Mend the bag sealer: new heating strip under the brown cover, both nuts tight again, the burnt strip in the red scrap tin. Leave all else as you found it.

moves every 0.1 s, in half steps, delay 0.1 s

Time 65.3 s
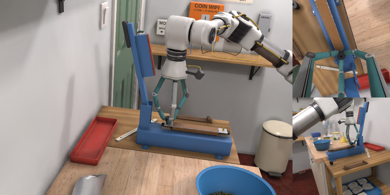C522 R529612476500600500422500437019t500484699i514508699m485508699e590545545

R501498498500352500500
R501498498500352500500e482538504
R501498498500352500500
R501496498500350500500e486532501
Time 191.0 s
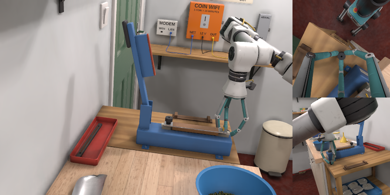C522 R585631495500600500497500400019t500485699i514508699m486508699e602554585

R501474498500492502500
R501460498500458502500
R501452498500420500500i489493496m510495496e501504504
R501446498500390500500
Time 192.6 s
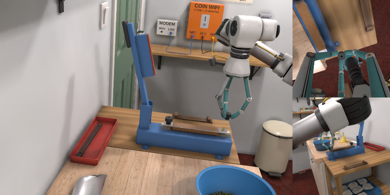C522 R579609485500600500578500562019t500484699i514508699m486508699e594555574

R472494433500380500500e457540432
R478498433500410500500e465532436
R486502440500444502500
R492500459
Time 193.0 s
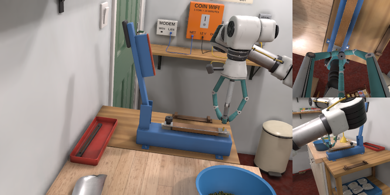C522 R575608474500600500528500596019t500484699i514508699m486508699e588560562

R498500476
hold
R501500496498500500500
hold
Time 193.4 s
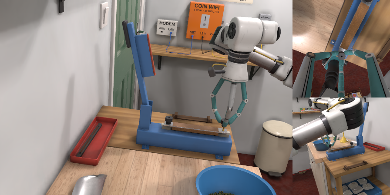C522 R574609470499600500521500598019t500484699i514508699m486508699e586561557

hold
R502500500
R502502500500500498500
R502506500
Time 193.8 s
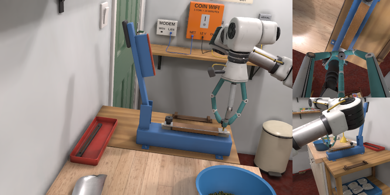C522 R574609470500600500521500598019t500484699i514508699m486508699e586561558

R502510500
R501510498
R501512498500508500500
R501510498502548500500
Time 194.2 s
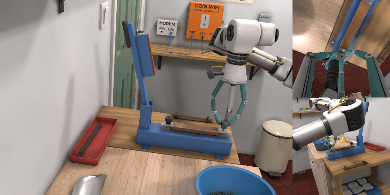C522 R574611471500600499521501598019t500484699i514508699m486508699e586562558

R501508498502594500500e512470509
R501504498502632500500e521450512
R501500498500648500500
R500500498500654500500i487496496e527444508
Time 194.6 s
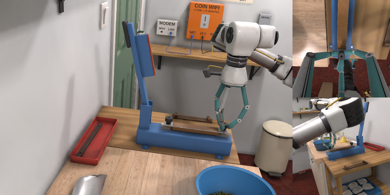C522 R574612471500600500566500575019t500484699i515507699m487509699e587558559

R500500498500656500500
R500500498502658500500e531438501
R500500500502658500500
R500500500500658500500e535438500
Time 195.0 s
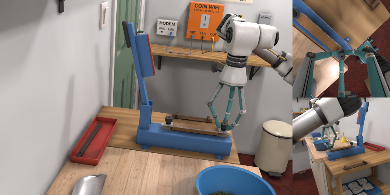C522 R574612471500600500600500499019t500484699i515508699m487509698e592549560

R502498500500658500500e538436497
R502500500500658500500
R501500498500658500500e542434488
R501500498500658500500e547430483
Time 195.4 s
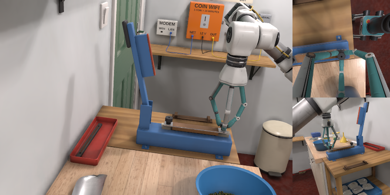C522 R574612471500600500563500422019t500485699i514508699m487509698e598538559

R501498498502656500500m510493497
R501500498502656500500e551432474
R501500498500656500500e542448478
R501500498500658500500e528468487
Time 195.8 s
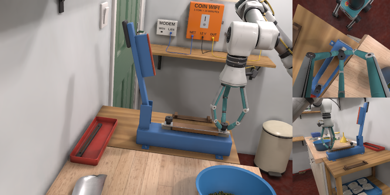C522 R574612471500600500481500402019t500485699i515508699m487509699e606527556

R502500500500658500500e510490498
R501500498500658500500i486496495e504496499
R503500497500658500500e500500500
R503500497502658500500e499502502
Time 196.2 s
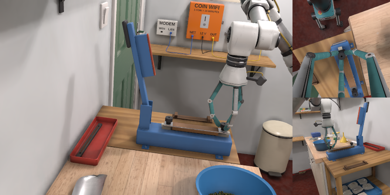C522 R574612471500600500412500452019t500484699i514508699m487508699e609522554

R501500498502658500500e495506503
R501500498500658500500e495506503
R501500498500656500500e500500500
R501500498500656500500e502498500
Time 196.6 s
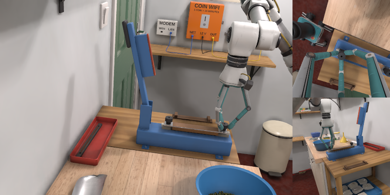C522 R574612471500600500407500536019t500484699i514508699m486508699e609522554

R501500498500650500500
R501500498500610500500
hold
R501500498500526500500
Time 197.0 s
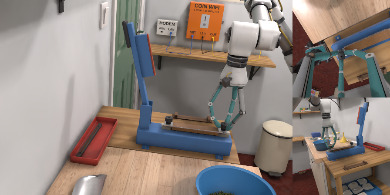C522 R574612471500600500456500590019t500484699i514508699m486508699e612520552

hold
hold
hold
hold
R502498500500496500500t500504499i494498498m505497498
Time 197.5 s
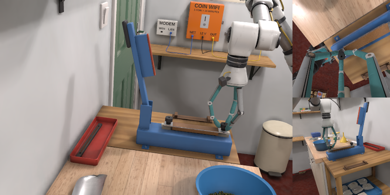C522 R574612471500600499462501593019t500484699i514508699m486508699e612519552

R500496500500486500500t500501500i500500501m500500501
R500496500500446500500t500499500i501500500m499501500
R500496498500400500500t500498500i501501500m499501500
R500498498500366500500i501501499m499501499e446566533
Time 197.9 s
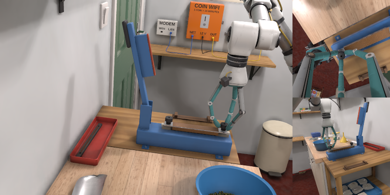C522 R574612471500600500448501586022t500483699i515509699m485508699e611520553

R500498498500350500500
R501498498500344500500
R501498498500342500500e449572520
R501498498498342500500t500499500m499501501
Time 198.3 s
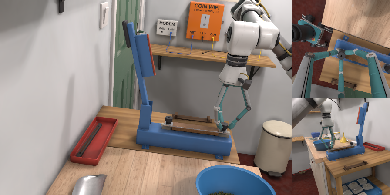C522 R574612471501600500402501520024t500481699i516510698m484509699e603531558

R501498496498342500500i501500501
R501498496500340500500m499501501e457574510
R500500498500340502500t500499500i501500501
R501500498500342502500m499500500e466566504
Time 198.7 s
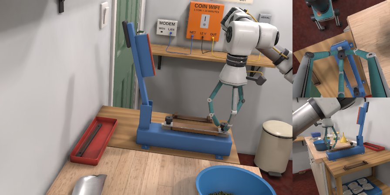C522 R574612471501600500422500437027t500480699i517510699m483510700e595543560

R503500497500342500500
R501498498500342500500
R501498498500340500500e477552497
R501498498500340500500e487530499
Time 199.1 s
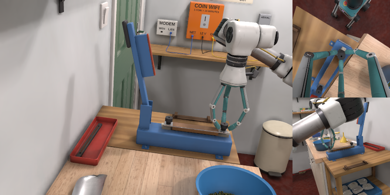C522 R574612471501600499499499400028t500480699i518510700m482510700e590553560

R501498498500342502500e498506500
R501500498500342502500e498506499
R501500498500342500500e501500504
R501498498500340500500e497510503
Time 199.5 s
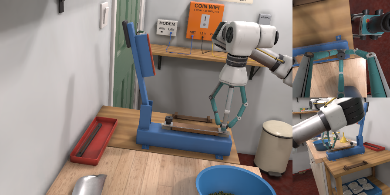C522 R574612471500600500577500436028t500480699i518510700m482510700e588556560

R501498498500340500500e501500504
R501498498498340500500e499506504
R501498498498342500500t500502501i498498500m503499500e503496505
R501498498498342500500t500504501i496497500m505498500e497512503
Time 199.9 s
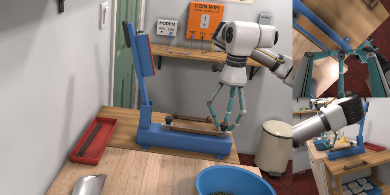C522 R574612471501600500598499519028t500480699i518510700m482510700e588556560

R501498498500348502500t500504500i496497500e500500502
R501498498500386502500t500502499i499500499m501499499
R501498498500440500500t500505498i494497498m506496498e503496503
R501498498500518500500t500508497i490494496m511494496
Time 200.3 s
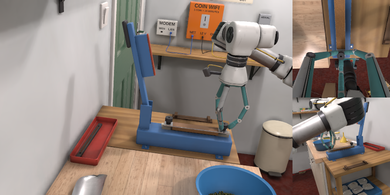C522 R574612471500600500556500583021t500483699i514508699m485508699e588556560

R503498497500584500500t500507498i493495497m509496497e517464504
R503498497500628500500
R501498498500648500500i492497498e530440503
R501498498500654500500m506494498
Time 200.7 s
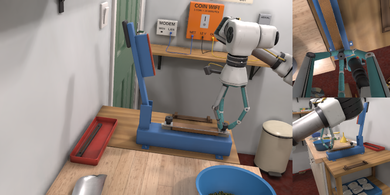C522 R574612471500600500586500550019t500484699i515507699m487509699e590552560

R501498498502656500500
R501498498502658500500
R501498498500658500500
R501498498500658500500e536444496
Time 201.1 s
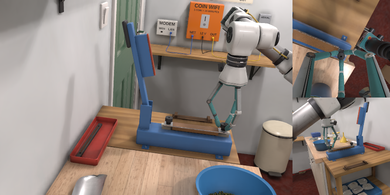C522 R574612471500600500594500467019t500484699i514507699m486509699e595542560

R501498498500658500500t500505499i491498497m507494497e540438489
R501498498500658500500e546434485
R501498498502658500500e548432477
R500498498500658500500
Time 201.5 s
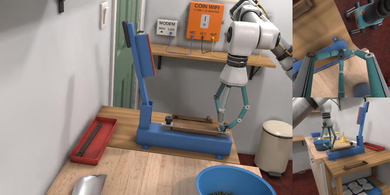C522 R574612471500600500535500406019t500484699i514508699m486508699e602532558

R500498498500658500500
R500498498500658500500e527468485
R500498498500658500500e509490494
R500498498500656500500e497504503
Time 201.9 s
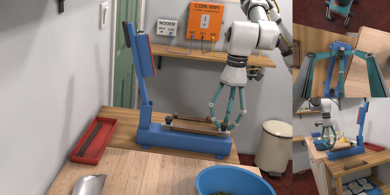C522 R574612471500600500441500419019t500484699i514508699m486508699e609522554

R500498498500656500500t500506498i490496497m508494497e500500500
R502498500502658500500t500507498i488496496m509493497e502498500
R502498500502658500500t500508497i487495495m510492496e500500500
R502498500500658500500e497504503
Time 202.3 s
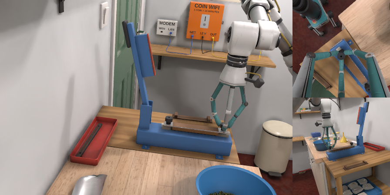C522 R574612471500600500401500483019t500484699i514507699m486508699e610522553

R502498500500658500500e493508506
R502498500500658500500i487496496e499502502
R502498500500658500500e505494497
R502498500502658500500
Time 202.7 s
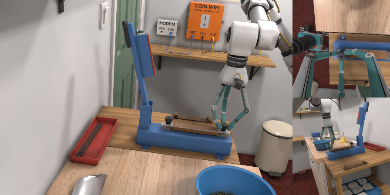C522 R574612471500600500424500565019t500484699i514507699m486508699e610522554

R502498500502650500500
R501498498500608500500
R503498497500562500500
hold
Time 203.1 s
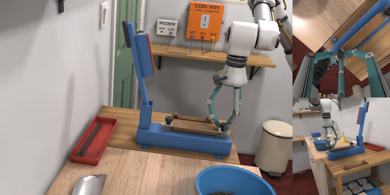C522 R574612471500600500488500599019t500484699i514507699m486508699e614517550

Rt500505499i492498498m507495498
Ri491498497m507495497
hold
R501498498500498500500t500503499i495499499m503497499
R501498498500496500500t500500499i499500500m500500501
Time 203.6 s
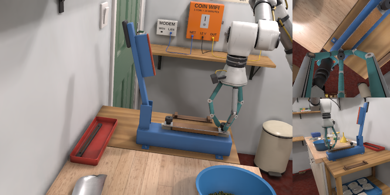C522 R574612471500600500495500600019t500484699i514508699m486508699e615516550

R501498498500468500500t500499500i501500500m499500500e488512509
R502498500500424500500t500498500i501501500m499501500
R502498500500384500500t500498500i502501499m498501499
R501500498500360500500i501501500e443564538
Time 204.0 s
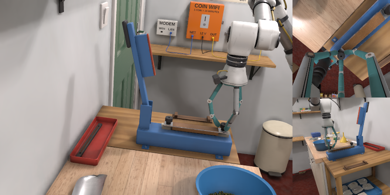C522 R574612471500600500479500598023t500482699i516508699m484509699e614518551

R501500498500350500500
R501498498500346500500t500499500i501501500
R501498498498346500500i501501500e447574529
R500498498498346500500m499501501
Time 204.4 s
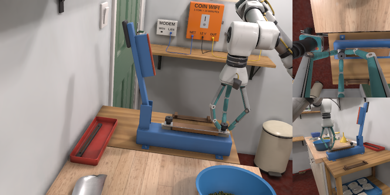C522 R574612471501600500415500553026t500480699i517510699m483510699e605528556

R501498498498346500500t500499501e457568518
R501498496500346502500
R501498496500346502500
R501498496500344500500e461572507
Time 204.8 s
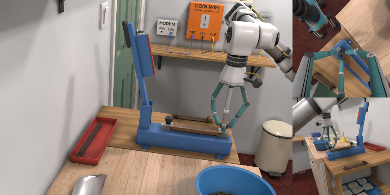C522 R574612471500600500404500471029t500479700i518510699m482511700e597539560

R501498498500344500500
R501500498500346500500e467566499
R501500498500346500500
R503498497500346500500e475556500
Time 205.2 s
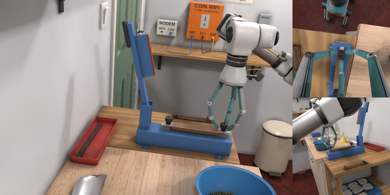C522 R574612471500600499460500408029t500479700i518510699m482511700e591550560

R501500498500344500500e485534499
R500500498500344502500e490526500
R501498498500346502500e499506502
R503498497500346502500e501500504
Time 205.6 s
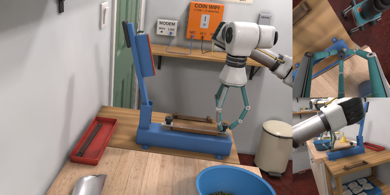C522 R574612471501600500544499410029t500479700i518510699m482511700e588557560

R501498498500346500500e501500504
R501498498500344500500e499504502
R501498498500344500500e498506500
R501498498500344500500e499506502
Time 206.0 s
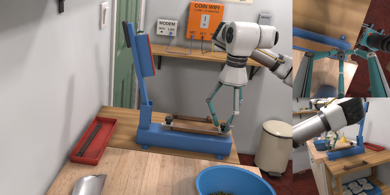C522 R574612471500600500597500474029t500479700i518510699m482511700e588557560

R501498498500346500500t500506500i497498501m505497500e499506502
R501498498498346500500e503496505
R501500498498370500500t500506500i496498501m505497500e503496505
R501498498500412500500t500503499i498499499m503498499
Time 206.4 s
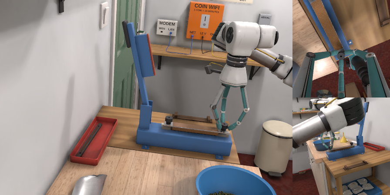C522 R574612471501600500582500557022t500483700i516509700m484509700e588557560

R503498497500480500500t500506498i493495497m508496497
R501498498500554500500t500508497i492494496m510496496e514472507
R501498498500610500500i492495497
R501498498502640500500m508495497
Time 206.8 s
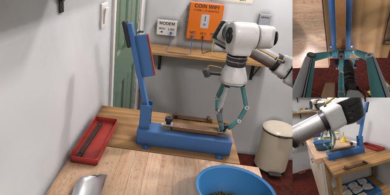C522 R574612471501600500571500570019t500484700i515507699m486509700e590552560

R501498498502652500500i491497497m507494497e531440501
R501498498502656500500m507493497e529446500
R501496498500656500500
R501498498500658500500
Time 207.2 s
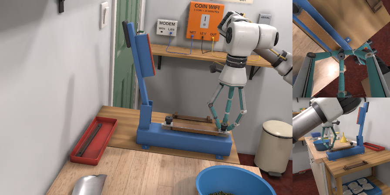C522 R574612471501600500600499506019t500484699i515508699m486509699e594545560

R501498498500658500500e536442494
R501496498502658500500
R501496498502658500500e545432483
R501498498502658500500
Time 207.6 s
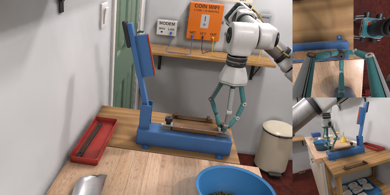C522 R574612471500600500568499427019t500484699i515508699m486509699e599536559

R501498498500658500500e552432476
R501498498500658500500
R501496498500656500500e535458482
R501496498502656500500t500506498i491497497m507493497e516480490
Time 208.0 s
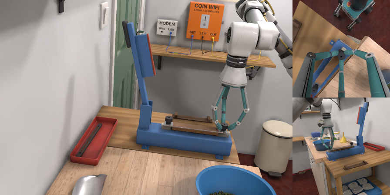C522 R574612471500600500487500401019t500485699i515508699m486509699e607525555

R500498498502658500500e503494497
R501498498500658500500e498502500
R501498498500658500500e497504505
R502498500500658500500e499502504
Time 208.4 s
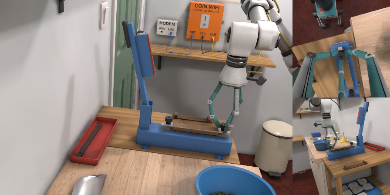C522 R574612471500600500416500446020t500484699i515508699m486508699e609522553

R502496500500658500500e499502502
R501496498502658500500e498502500
R501498498502658500500e496504501
R501498498502658500500e498502500
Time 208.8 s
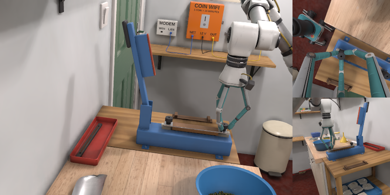C522 R574612471500600500405500530020t500484699i515508699m486508699e610522554

R501498498500658500500
R502498500500658500500
R502496500500632500500
R501496498500584500500
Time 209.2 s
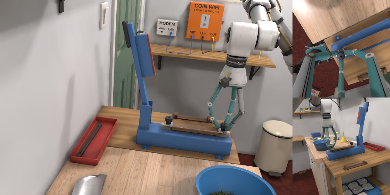C522 R574612471500600500462501592020t500484699i514508699m486508699e612520552

hold
hold
hold
hold
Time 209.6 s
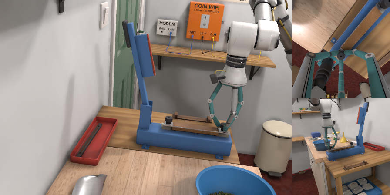C522 R574612471500600499498501600020t500484699i514508699m486508699e615516550

R501498498500498500500t500505498i494498498m505495498
R501498498500488500500t500502499i498499499m502498499e498502500
R501498498500448500500t500499500i501500500m499500500
R501496498500402502500t500499500i501501500m499501500
